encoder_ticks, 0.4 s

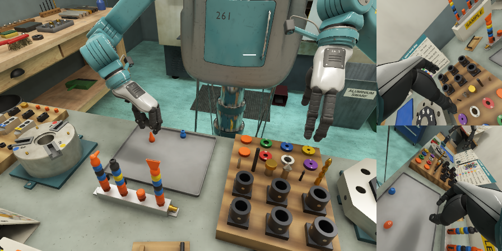R joints 32 44 -36 105 75 -72 -38, 418 -186 137, 0 0 -100, 28 96 0, 18, tips 15 24 125, 15 70 125, 7 43 72. L joints 39 40 -37 134 31 -105 53, 417 193 248, 0 0 -100, -100 0 0, 96, tips 15 12 123, 21 -106 124, 4 -106 125. Torso joints 431. Base. Camera 844 64 533, -74 -23 -63, -28 96 -2
2412,2551,1639,3248,2899,1230,1613,18,15,24,125,15,70,125,7,43,72,2492,2498,1632,3574,2406,855,2653,96,15,12,123,21,-106,124,4,-106,125,431,0,0,2048

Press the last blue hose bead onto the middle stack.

2248,2579,1594,3426,2748,1321,1727,18,15,24,125,15,69,125,6,43,73,2492,2498,1631,3574,2405,855,2653,96,15,12,123,21,-106,124,4,-106,125,431,0,0,2048
